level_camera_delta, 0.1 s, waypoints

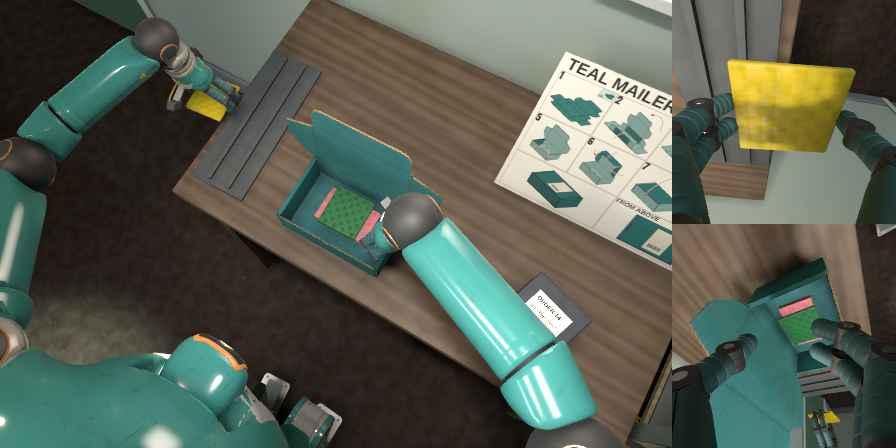R 30 827 257, -6 96 27, -81 11 -57, 45, tips 0 -31 145, 12 31 146, -12 30 147. L -341 945 599, 8 99 15, -91 1 43, 83, tips 0 53 146, 12 -47 147, -12 -48 147. Base. Camera 1042, -8 95 31, 100 8 0

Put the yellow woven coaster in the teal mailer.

R504502503501501501499t500501500i500500500m500500499 L504502502500500501485t500491500i500509500m500507500
